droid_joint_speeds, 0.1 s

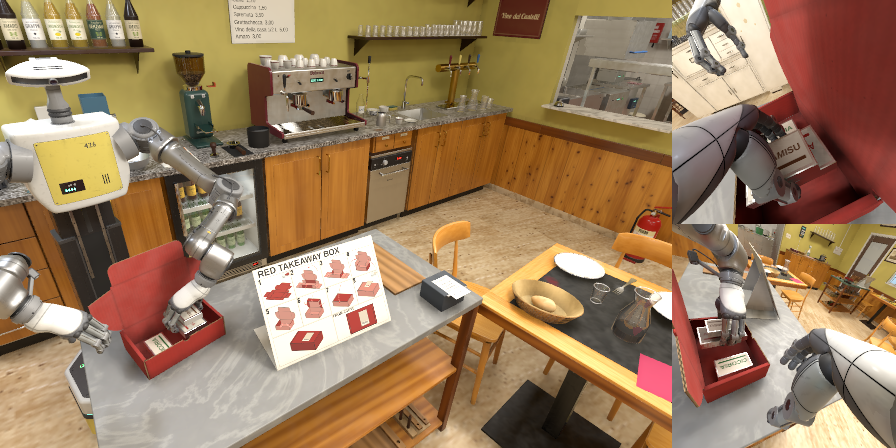R joints 54 61 -58 102 86 -48 12, 666 -208 988, -17 21 -96, 77 63 0, 69, tips 12 8 134, 24 94 135, 6 93 135, -11 94 131. L joints 56 31 -57 78 96 -68 -41, 631 44 873, -21 -1 -98, -2 100 0, 68, tips 12 -8 134, 26 -92 136, 7 -92 135, -11 -92 131. Torso joints 796. Base. Camera 1580 -297 1723, -60 64 -49, 72 69 3

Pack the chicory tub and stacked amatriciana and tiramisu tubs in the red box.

[0.00, 0.00, 0.00, 0.01, -0.01, 0.00, 0.01, 0.33, 0.000, 0.000, 0.000, 0.000, 0.000, 0.000, 0.000, 0.000, 0.000, 0.000, 0.000, 0.000, -0.11, -0.15, -0.03, -0.29, -0.06, 0.08, -0.25, 0.49, 0.000, 0.000, 0.000, 0.000, 0.000, 0.000, 0.000, 0.000, 0.000, 0.000, 0.000, 0.000, 0.000, 0.000, 0.000, 0.00]
